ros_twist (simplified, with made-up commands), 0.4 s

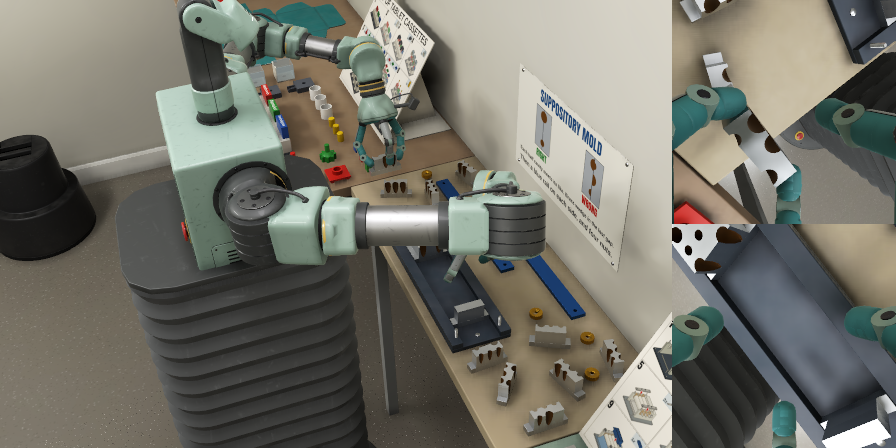R 436 -40 97, -12 41 -90, 26 -87 -43, 85, tips 0 -50 147, 43 25 147, -44 26 146. L 408 323 124, 0 -42 -91, 0 -91 42, 53, tips 0 31 145, 34 -15 146, -33 -15 146. Base. Camera -49 -1193 1164, 16 78 -61, 96 -28 -10

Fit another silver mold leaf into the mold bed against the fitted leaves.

right_twist: {linear: {x: -0.036, y: -0.269, z: 0.002}, angular: {x: -0.02, y: -0.01, z: 0.58}}
right_gripper: {position: 0.085}
right_thumb: {thumb_x: 0.000, thumb_y: 0.000, thumb_z: 0.000}
right_index: {index_x: 0.000, index_y: 0.000, index_z: 0.000}
right_middle: {middle_x: 0.000, middle_y: 0.000, middle_z: 0.000}
left_twist: {linear: {x: 0.000, y: 0.000, z: 0.000}, angular: {x: 0.00, y: 0.00, z: 0.00}}
left_gripper: {position: 0.039}
left_thumb: {thumb_x: 0.000, thumb_y: 0.000, thumb_z: 0.000}
left_index: {index_x: 0.000, index_y: 0.000, index_z: 0.000}
left_middle: {middle_x: 0.000, middle_y: 0.000, middle_z: 0.000}
cmd_vel: {linear: {x: 0.000, y: 0.000}, angular: {z: 0.000}}
